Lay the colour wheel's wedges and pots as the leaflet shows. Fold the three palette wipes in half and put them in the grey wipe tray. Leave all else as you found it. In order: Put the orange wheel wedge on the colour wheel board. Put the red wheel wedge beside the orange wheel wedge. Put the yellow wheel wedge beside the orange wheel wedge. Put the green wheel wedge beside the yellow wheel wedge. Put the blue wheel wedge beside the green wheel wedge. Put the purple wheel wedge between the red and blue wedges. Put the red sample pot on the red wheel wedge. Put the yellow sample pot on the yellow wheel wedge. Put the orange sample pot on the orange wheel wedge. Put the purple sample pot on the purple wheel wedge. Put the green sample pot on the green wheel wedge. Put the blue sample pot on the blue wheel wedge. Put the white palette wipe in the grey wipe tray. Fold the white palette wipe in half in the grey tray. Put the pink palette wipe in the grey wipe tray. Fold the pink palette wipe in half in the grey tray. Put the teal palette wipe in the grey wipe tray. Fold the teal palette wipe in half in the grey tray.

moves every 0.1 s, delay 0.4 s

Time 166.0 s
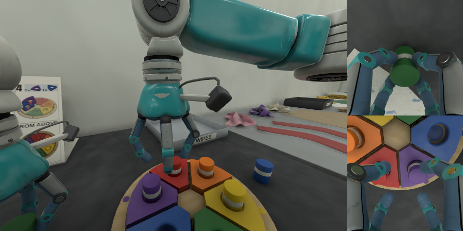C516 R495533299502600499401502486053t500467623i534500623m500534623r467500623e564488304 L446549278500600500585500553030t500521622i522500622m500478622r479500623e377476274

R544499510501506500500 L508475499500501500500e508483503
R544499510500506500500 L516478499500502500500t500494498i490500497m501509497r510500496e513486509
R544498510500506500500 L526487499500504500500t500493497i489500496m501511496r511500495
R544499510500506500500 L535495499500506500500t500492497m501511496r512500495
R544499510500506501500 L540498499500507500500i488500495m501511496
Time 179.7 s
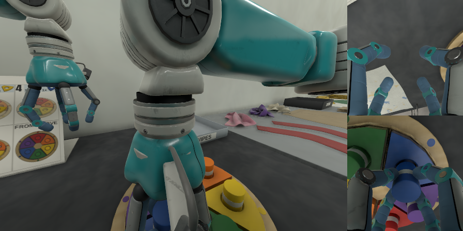C516 R494544279500600499417500556029t500479623i523500622m500522623r479500623e563494303 L439523312500600500565500576053t500533623i533500623m500467623r467500623e378463273

R500503499m502490496
R500504499m502490496r507501497
R500504499m502490496r507501497
R500503499m502490496r507501497
R500503499m502490496r507501497
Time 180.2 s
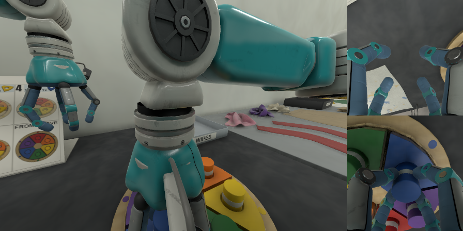C516 R494547279500600499417500556029t500479623i523500622m500522623r479500623e563496302 L439523312500600500565500576053t500533623i533500623m500467623r467500623e378463273

R500502499i491501496m502490496r507501497
R500501499i491501496m502490496r507501497
Rt500507497i489501496m502489496r508501497
R500498499t500509496i488501495m502487495r510501496
Ri488501495m502487494r510501496
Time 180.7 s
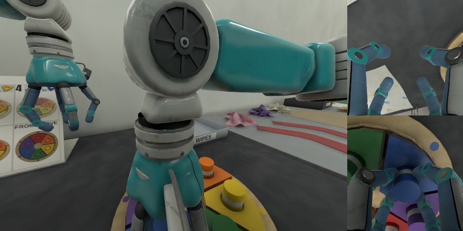C516 R494549279500600499417500556029t500479623i523500623m500522623r480500623e563497302 L439523312500600500565500576053t500533623i533500623m500467623r467500623e378463273

Ri488501495m502486494r510501496
Ri488501495m502486494r510501496
Ri488501495m502487494r510501496
Ri488501495m502487494r510501496
R500499500t500506498i492501497m501491497r507501498
Rt500501500i498500500m500498500r502500500
Rt500499500i501500500m500501500r499500500
Rt500498500i502500500m500502500r498500500
Rt500497500i503500500m500503500r496500500
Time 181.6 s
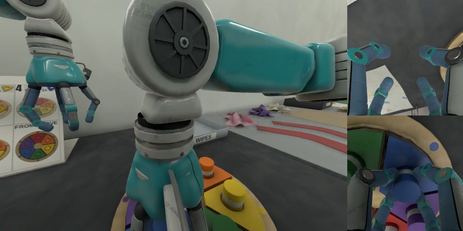C516 R494549279500600499417500556029t500480623i522500622m500522623r480500623e563497302 L439523312500600500565500576053t500533623i533500623m500467623r467500623e378463273

Rt500494500i505500500m500505500r494500500
Rt500489500i511500500m500510500r489500500
Ri508500500m500508500
Ri505500500
hold
hold
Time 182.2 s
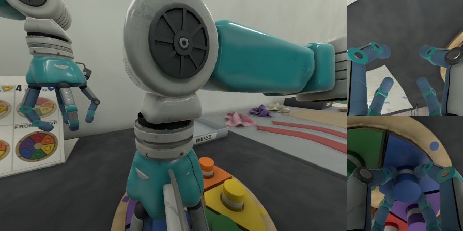C516 R494549279500600499417500556036t500476623i526500623m500526623r476500623e563497302 L439523312500600500565500576053t500533623i533500623m500467623r467500623e378463273

Rr499500500
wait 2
R500496499
R500493499
R500489499
R500485499
R500481499
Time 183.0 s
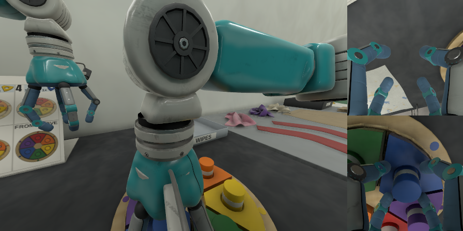C516 R494549279500600499417500556054t500466623i533500623m500534623r466500623e563497302 L439523312500600500565500576053t500533623i533500623m500467623r467500623e378463273

R501478499
R503476499
R505477499500499500500
R507482499500492500500 L502499500
R508488499500485500500 L504499501
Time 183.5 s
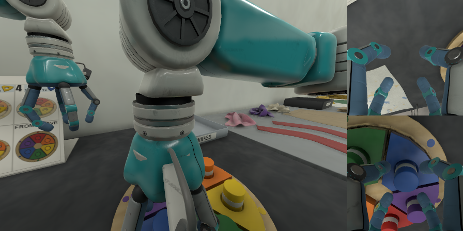C516 R494542279500600499417500556054t500466623i533500623m500534623r466500623e563493303 L439523312500600500565500576053t500533623i533500623m500467623r467500623e378463273

R511492499500482500500 L507499502500499500500
R512494499500482500500 L509499502
R513494499500482500500 L512499503500498500500
R514494499500482500500 L515500505
R515495499501482500500 L516500505500498500500
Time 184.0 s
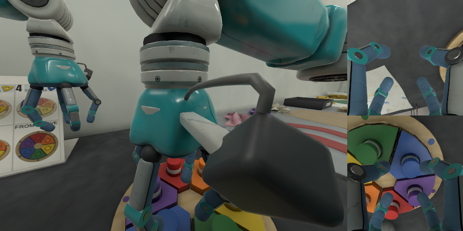C516 R497533279500600499410500544054t500466623i533500623m500534623r466500623e566488304 L441523312500600500565500576053t500533623i533500623m500467623r467500623e379463275

R514495498501482500500 L517500505500498500500
R514495498500482500500 L516500505500498500500
R514495498500482500500 L516500505501498500500
R514494499500482500500 L517500505501498500500
R514494499500481500500 L517500505500498500500
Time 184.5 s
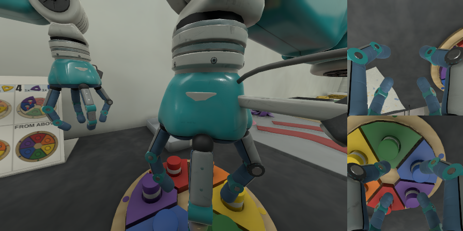C516 R504531279500600500401500515054t500466623i533500623m500534623r466500623e572486304 L447523315500600500562500578053t500533623i533500623m500467623r467500623e384464278

R514495498500481500500 L516500506
R514495498500482500500 L516500505500498500500
R514495499500482500500 L517500505
R514495499500482500500 L517499505500498500500
R513495498500482500500 L516500505500498500500
